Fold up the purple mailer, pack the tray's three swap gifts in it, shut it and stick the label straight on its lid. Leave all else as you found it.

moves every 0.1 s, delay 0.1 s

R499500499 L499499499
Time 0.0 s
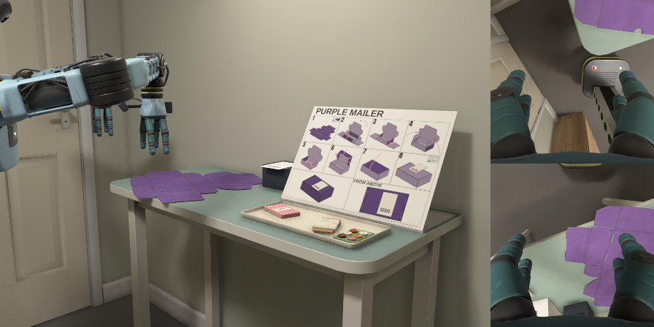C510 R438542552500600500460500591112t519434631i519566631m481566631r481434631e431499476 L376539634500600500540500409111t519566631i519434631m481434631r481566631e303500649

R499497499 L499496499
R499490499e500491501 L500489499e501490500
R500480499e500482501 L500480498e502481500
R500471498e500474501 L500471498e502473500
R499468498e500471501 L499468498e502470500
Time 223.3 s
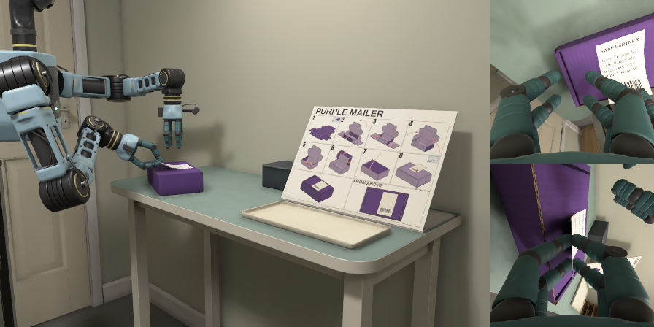C510 R430560598581549531546413518000t519494630i519505630m481506630r481495630e391563511 L440550624500600500505500400030t518523631i519477631m481477631r481523631e381504672

R502500500497500510500 L516507463
R501500500497500509500 L517507460
R500499500497500507500 L516508460
R500499499497500506500 L514512465e520503473
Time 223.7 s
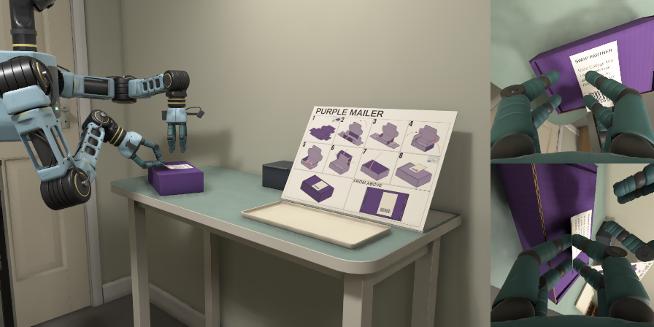C510 R431560598576558530554418521000t519494630i519505630m481506630r481495630e390563513 L445552614499600500505500400030t518523631i519477631m481477631r481523631e387505665

R500499500498500506500 L511517471e515504478
L507522481
L503524490
L500522496
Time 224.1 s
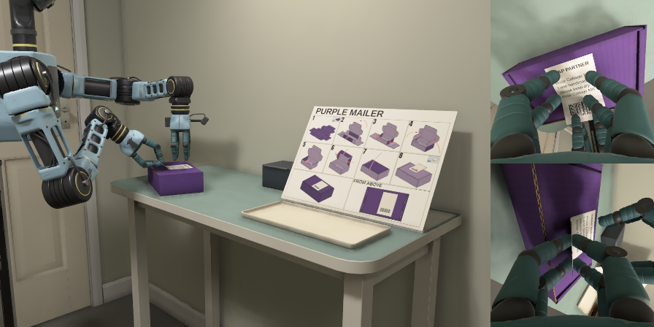C510 R431560598573563528558422523000t519494630i519505630m481506630r481495630e390563516 L448557606499600500505500400030t518523631i519477631m481477631r481523631e393506658

Rt500509496i500484491m500483490r500516491 L499518499
R500498500t500503498i500495497m500494497r500506497 L499513499
R500497500t500499500i500501500m500501500r500499500 L499510500
R501497500t500497500i500503500m500503500r500497500 L499508500
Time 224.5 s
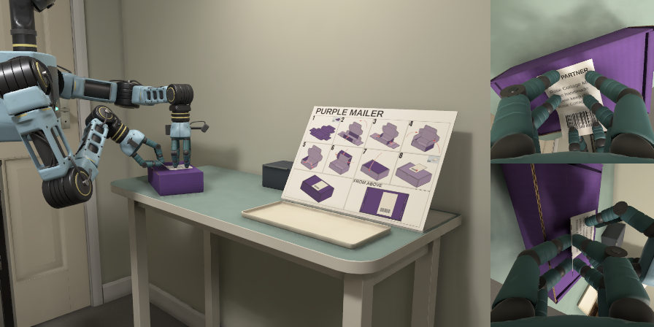C510 R431560598573563528559422523000t519494630i519506630m481506630r481494630e390563516 L449562605500600500505500400030t518523631i519477631m481477631r481523631e393509657

R501496500t500495500i500505500m500505500r500495500
R502496500t500485500i500515500m500514500r500485499
R502496500t500484500r500483499
R502496500t500485500i500511501r500484499
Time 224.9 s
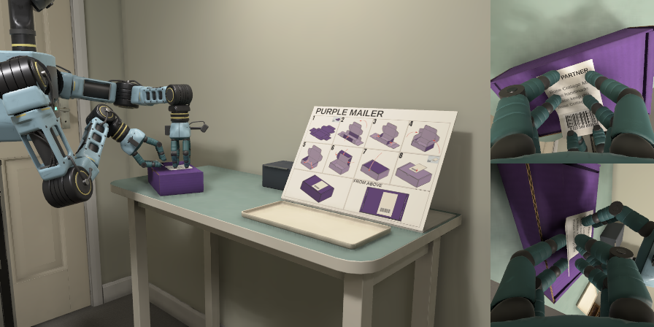C510 R432559599573563528559422522020t519480630i519517630m481517631r481481631e391562517 L449563605501600500505500400030t518523631i519477630m481477631r481523631e393509657

R502496500t500490500r500490499
Rt500496500i500499500m500499500r500497499
R501497500t500507499i500491497m500491498r500511498 Lt501500500i500499501
R501497500t500515497i500482494m500482494r500522495
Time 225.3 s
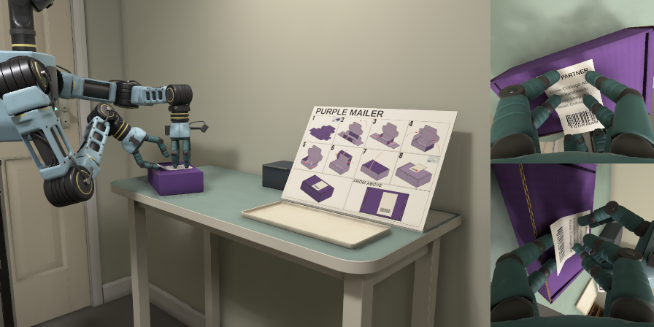C510 R432558599573563528558422522030t519473630i519519631m481519630r481474630e391562517 L449563605501600500505500400030t518523631i519477630m481477631r481523631e393509657

R501497500t500519495i500477490m500477490r500528491
R497496499i500483493m500483493r500520493 Li500499502
R492494496t500507498i500494498m500494498r500511496 Lm500499500r500501501
R485492494t500502500i500503503m500501502r500505499
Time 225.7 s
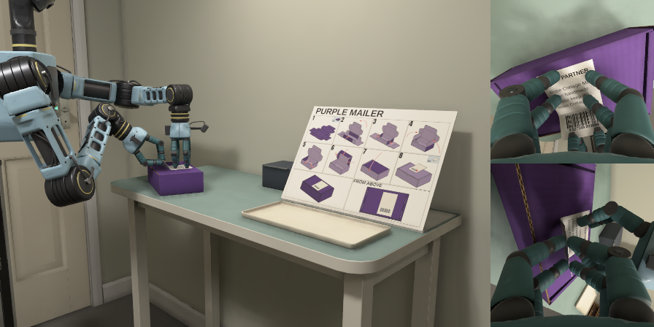C510 R433558599573563528559422523000t519486628i519501624m481503625r481488629e391562518 L449562605501600500505500400029t519523631i519478631m481477631r481523631e393509657

R481492492500500500500t500500501i500507504m500504503r500502500 Lt500499501
R478492492t500500501i500506504m500505503r500501500
R478493492i500505503m500505503 Lt499500501i500496502
R481493493t500502500i500504502m500504502r500503499 Li500497501
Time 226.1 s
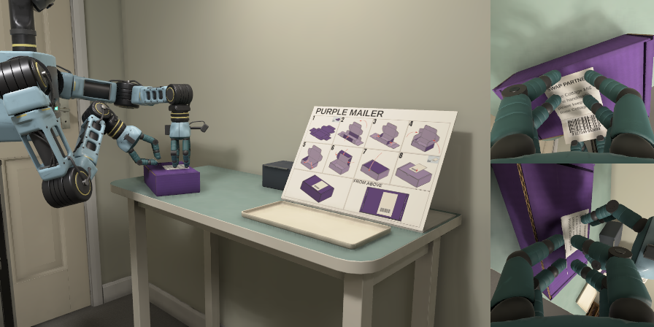C510 R428557597573563528559422523008t518483631i519507628m481506628r481484631e390563517 L448562605500600499505499400027t519522631i519478631m481477631r481523631e393509657

R485495495i500503502m500503502r500503499 L500509501501500500500
Rt500502500 Li500500499
R493496498i500502501m500502501
Lt501502500
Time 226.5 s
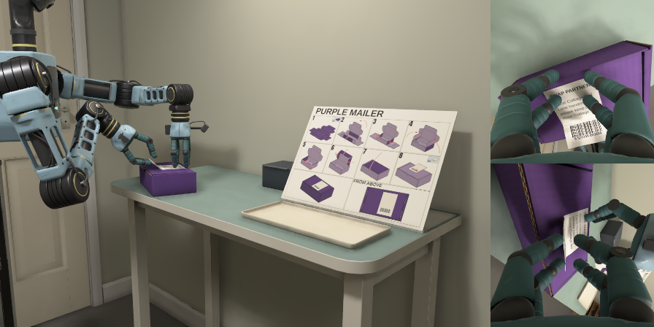C510 R425556596573563528558422523012t518482632i519510630m481509630r481482632e388563517 L448562605500600499505499400029t518522631i519476632m481478630r481523631e393509657

Lm500498501
hold
Lm500498502
Rt500501499i500502501m500502501r500500499 Lt501502501
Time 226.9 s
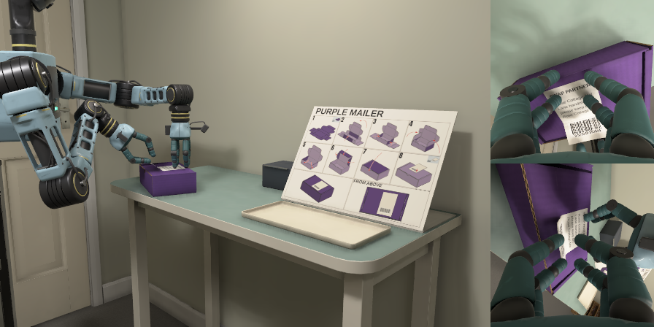C510 R424555596573563528558422522011t518484631i519511630m481510630r481486631e388563517 L448563605500600499505499400029t518522630i519477631m481478630r481524631e393509657

R502501500t500495500i500508501m500509501r500494500
R503501501t500489500i500516501m500516501r500487501 Lt501503501
R503500501t500488500i500517500m500517500r500486500 Lm500497502
R503499501m500512500r500489500 Lr500499500
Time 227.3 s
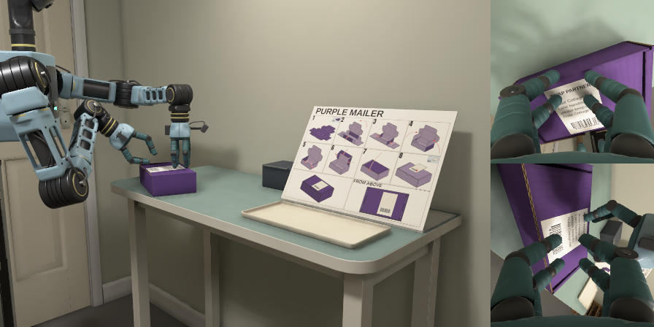C510 R424555596573563528559422523027t518477631i519520631m481520631r481479631e388563517 L448562605500600500505500400029t519523631i519477631m481478631r481524632e393509657

R503498501r500494500e505498501
R503498501 Lm500496502
R503499501i500501500 Lt501503502
hold
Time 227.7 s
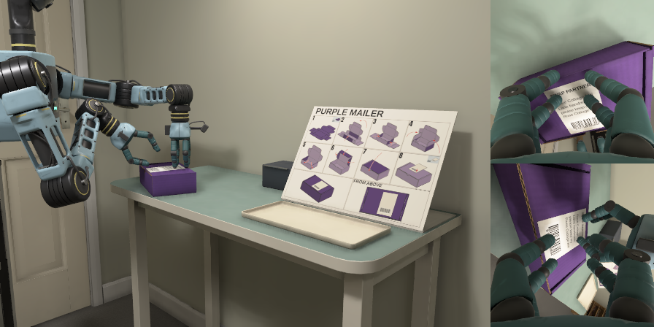C510 R425555596573563528559422523042t518471631i519529631m481528631r481471631e389563518 L448562605500600500505500400030t519523631i519477631m481478631r481524632e393509657

Lm500495502
Lm500495501
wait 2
L500508501t500504501m500495501
R501500500
R502500500 Lm500494501
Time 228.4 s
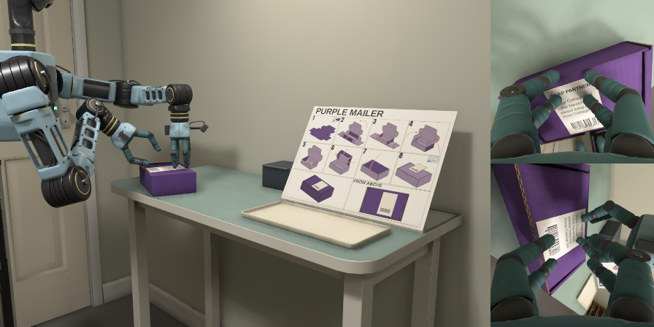C510 R425555596573563528559422523042t518471631i519529631m481528631r481471631e390563518 L448562605501600500505499400029t519522631i519477631m481478631r481523631e393509657

hold
hold
hold
R505496490499498503500
R511492480498497506500 Lt501505502
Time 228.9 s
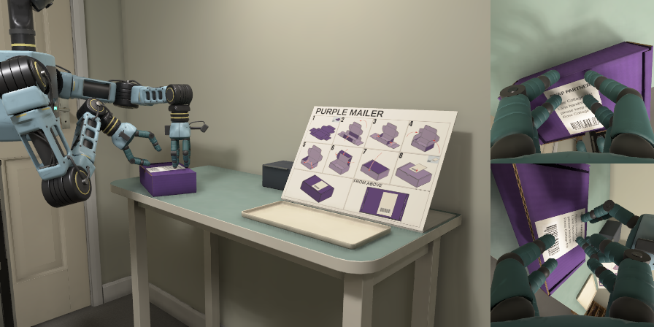C510 R426555596573563528559422523042t518471631i519529631m481528631r481471631e390562517 L448562605501600499505499400029t518522631i519477631m481478631r481523631e393509657

R522489468496497509500 Lm500493502r500500499
R530488461495497510500 L500507500
R539490456495498511500 L500503501
R545491454495499511500 L500499501
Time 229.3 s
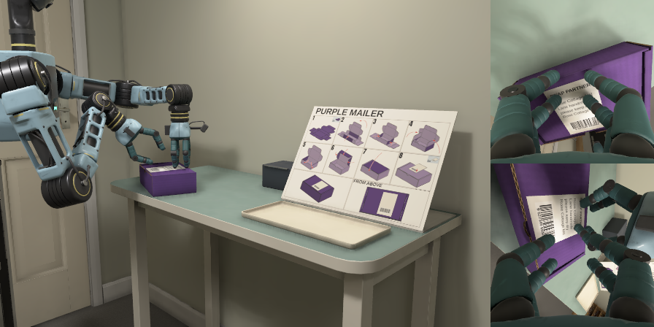C510 R431552588566569528564428527042t518471631i519529631m481529631r481471631e391562514 L448562605501600499505499400029t519522631i519477631m481478631r481523631e393509657

R549492454495500511500 L500495501
R551492455496500509500 L499492499t500505501r500500501
R551492458497500507500 L493490497500499500500t500502500m500499501
R550491461498501504500 L487489495500498500500t499497499m500504499
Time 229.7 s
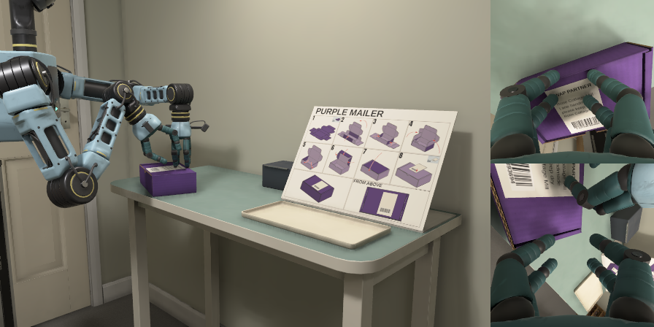C510 R446550574557578525572438532042t518471631i519529631m481529631r481471631e396561510 L449562605500600500505500400034t519527633i519477631m481472632r481523631e393509657

R550490465 L482490494500497500500m500505499
R549491468499501500500 L479491493500497500500t500496499
R544492473 L475493490t500498499m500503499
R536493477 L471496488500498501500
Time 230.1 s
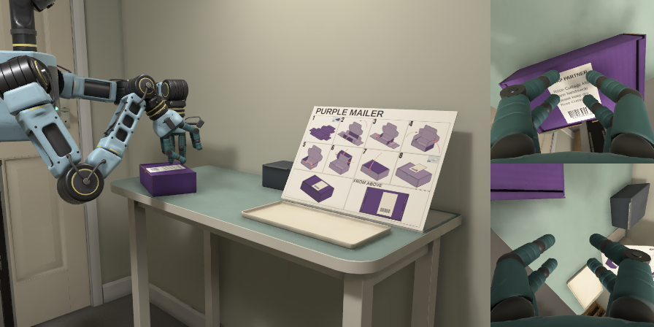C510 R462547563553581524574442532042t518471631i519529631m481529631r481471631e402558507 L444558603501600500508500400031t518524632i519477631m481475632r481523631e392508659

R523495485 L468500487e495500507
L468504487
L474509490
L482514493
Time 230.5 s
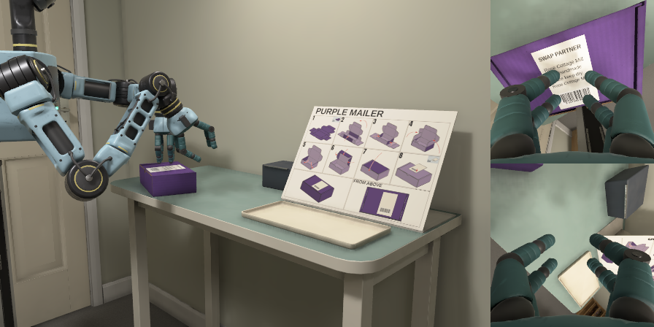C510 R472545557554581524574441532042t518471631i519529631m481529631r481471631e406556505 L434558599500600500509500400030t519523631i519477631m481477631r481523631e390509661

L490516496
L496515498
L498511499500500500500
L499508500
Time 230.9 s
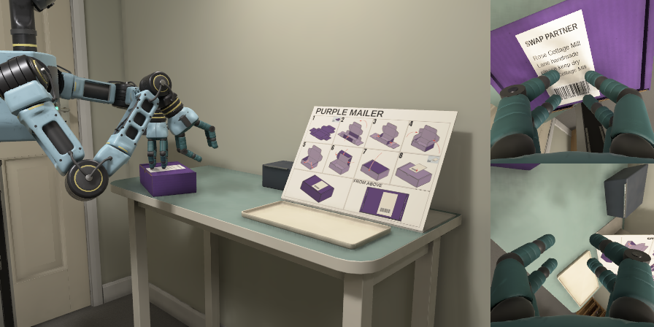C510 R472545557554581523574441532042t518471631i519529631m481529631r481471631e406556505 L431562598500600500509500400030t519523631i519477631m481477631r481523631e389510662

hold
hold
hold
L500505501
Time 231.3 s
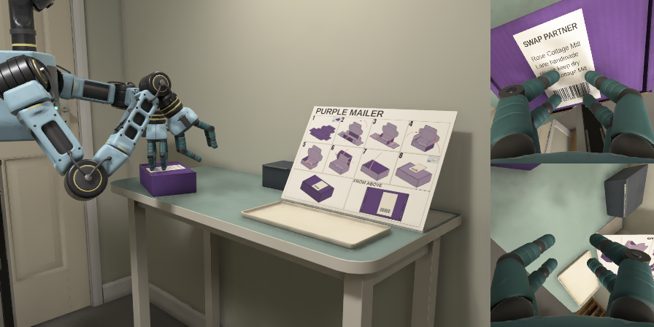C510 R471545557554581523574441532042t518471631i519529631m481529631r481471631e406556505 L431563598501600500509500400030t519523631i519477630m481477631r481523631e389511661

L502504501
L506504503
R500500500 L510504504
L513504506
L514504507i500499502
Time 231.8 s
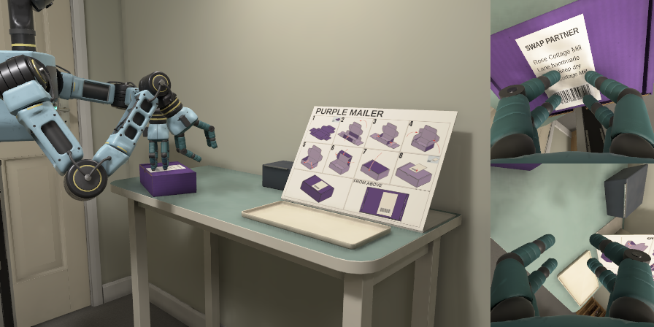C510 R471545557554581523574441532042t518471631i519529631m481529631r481471631e406556505 L433563599501600500509500400029t518523631i519478630m481477631r481523631e389511661

L513504507
L511504506t500500501
L508503504
L504501502i500496502
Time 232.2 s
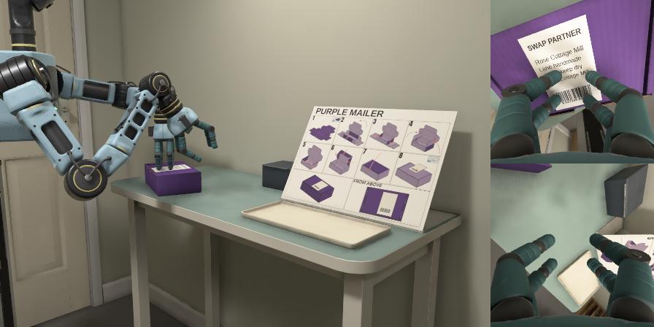C510 R471545557554581523574441532042t518471631i519529631m481529631r481471631e406556505 L436563600500600500509500400028t518524631i519479631m481477631r481523631e390510661

L502501502
Li500495502
Lt501500500
Li500495501
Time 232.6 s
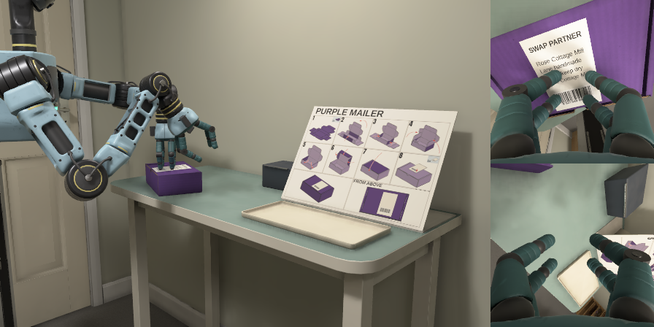C510 R472545557554581523574441532042t518471631i519529631m481529631r481471631e406556505 L437563600500600500509500400028t519523632i519479631m481477631r481523631e390510660

Li500494501
hold
Rt500488500i500512500m500512500r500488500 L500500501i500493501
Rt500481500i500519500m500520500r500481500 L499496501t499500499
Rm500518500 L499488502t499511499i500482500m500490500r500510499
Rt500490500 L499476504t499510500i500482500r500510500
L495467512t500510500i500491499m500490500r500510500
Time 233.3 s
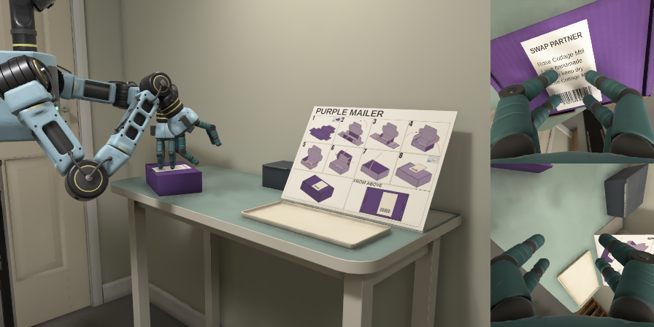C510 R472546557554581523574441532075t518454631i519545631m481545631r481455631e406556505 L437561601500600500509500400043t518528631i519469632m481474631r481526631e390509661

L490464524t500516500i500487499m500482500r500518500
L484466538t500515500i500490500m500483500r500517500e478483529
L480471550i500491500
L477475558
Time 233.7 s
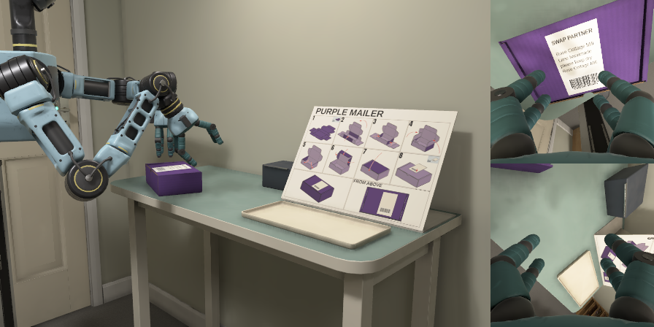C510 R472545557554581524574441532080t518452631i519548631m481548631r481452631e406556505 L435551607500600500510500400070t518543631i519457631m481459632r481541632e387506665

L475478561
L474479561
L475481558
L477483551
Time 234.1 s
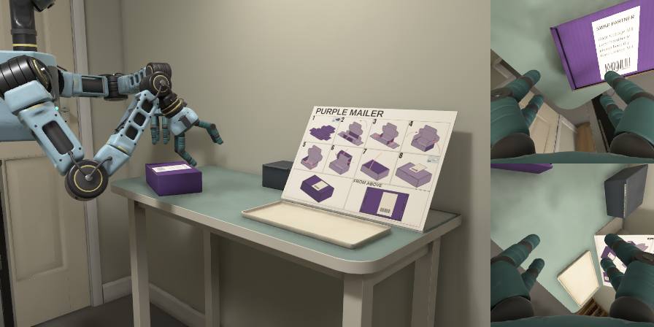C510 R472545557554581523574441532080t518452631i519548631m481548631r481452631e406556505 L428544625501600499509499400079t518547631i519452631m481452631r481548631e374502678

L482486542
L487490529
L493494517
hold
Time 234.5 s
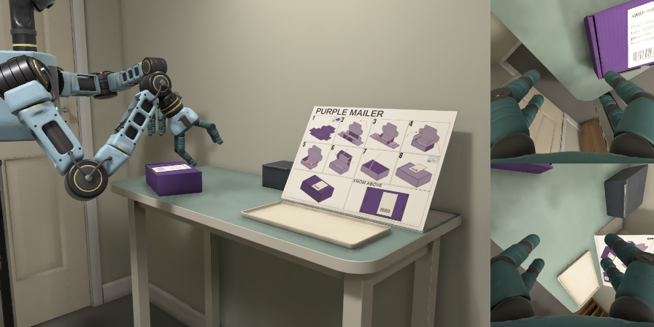C510 R472545557554581523574441532080t518452631i519548631m481548631r481452631e406556505 L422539640500600499510499400079t518548631i519452631m481452631r481548631e361500684

hold
hold
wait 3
R498499499
hold
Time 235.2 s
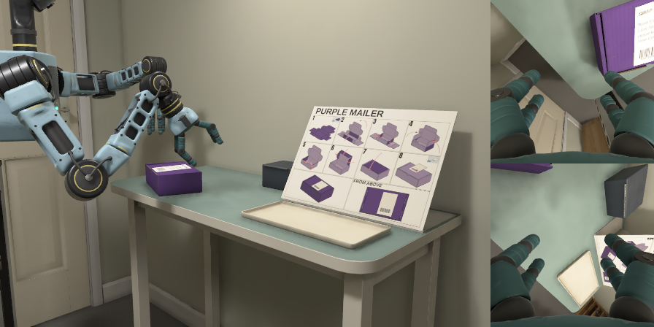C510 R472545557554581523574441532080t518452631i519548631m481548631r481452631e406556505 L421539642500600500509500400079t518548631i519452631m481452631r481548631e361500685

hold
hold
R499500499
hold
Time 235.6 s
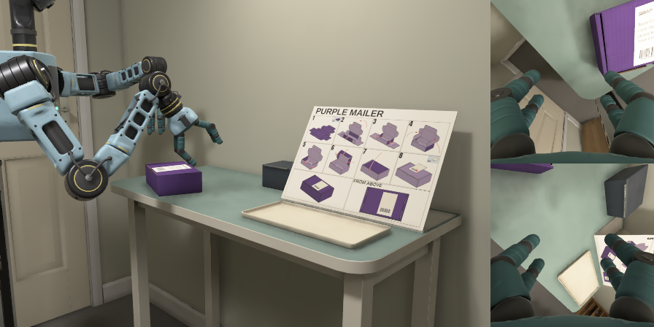C510 R471545557554581523574441532080t518452631i519548631m481548631r481452631e406556505 L421539642500600500509500400079t518548631i519452631m481452631r481548631e361500685

hold
hold
hold
hold
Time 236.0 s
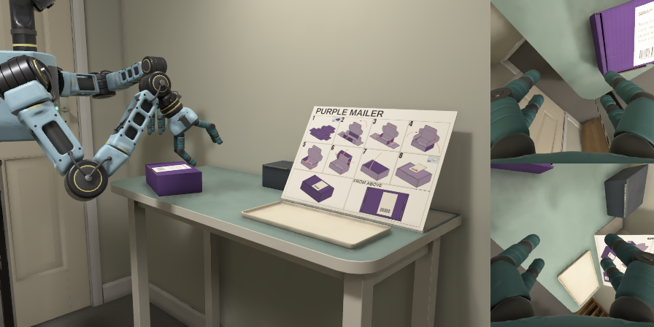C510 R471545557554581523574441532080t518452631i519548631m481548631r481452631e406556505 L421539642500600500509500400079t518548631i519452631m481452631r481548631e361500685

done
